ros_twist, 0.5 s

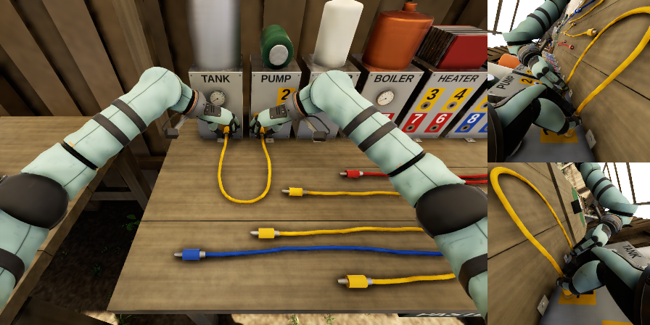R 698 -51 47, 41 15 -90, -5 99 14, 6, tips 17 32 104, 20 48 106, 5 51 105. L 700 47 46, 36 -13 -93, -1 99 -14, 6, tips 16 -29 104, 17 -46 106, 4 -50 105. Base. Head 0 27. Camera 241 0 394, 71 0 -71, 0 -100 0

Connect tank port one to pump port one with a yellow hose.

right_twist: {linear: {x: 0.013, y: -0.002, z: -0.003}, angular: {x: -0.01, y: 0.00, z: -0.01}}
right_gripper: {position: 0.000}
right_thumb: {thumb_x: 0.000, thumb_y: 0.000, thumb_z: 0.000}
right_index: {index_x: 0.000, index_y: 0.000, index_z: 0.000}
right_middle: {middle_x: 0.000, middle_y: 0.000, middle_z: 0.000}
left_twist: {linear: {x: 0.012, y: 0.002, z: -0.004}, angular: {x: 0.00, y: 0.00, z: 0.00}}
left_gripper: {position: 0.000}
left_thumb: {thumb_x: 0.000, thumb_y: 0.000, thumb_z: 0.000}
left_index: {index_x: 0.000, index_y: 0.000, index_z: 0.000}
left_middle: {middle_x: 0.000, middle_y: 0.000, middle_z: 0.000}
cmd_vel: {linear: {x: 0.000, y: 0.000}, angular: {z: 0.000}}
head: {pan: 0.00, tilt: 0.00}
